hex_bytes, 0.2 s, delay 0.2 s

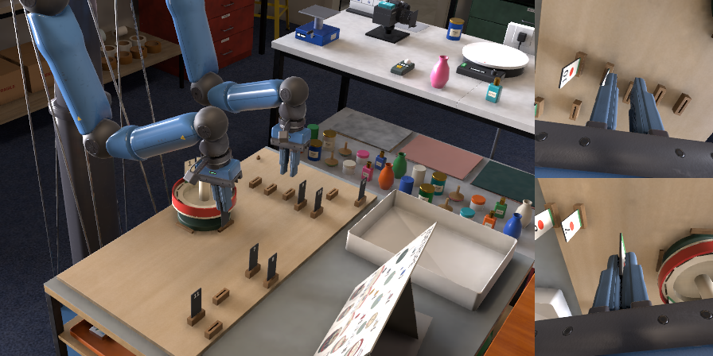R -53 894 1268, 14 99 4, -89 11 44, 6. L 111 925 1484, 1 99 -12, -89 6 45, 18. Base. Camera 1066, 3 54 84, 100 -6 0

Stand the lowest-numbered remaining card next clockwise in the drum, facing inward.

5F18DE83B7CB7D97C4FF177979A8367A481089CCE1800800800
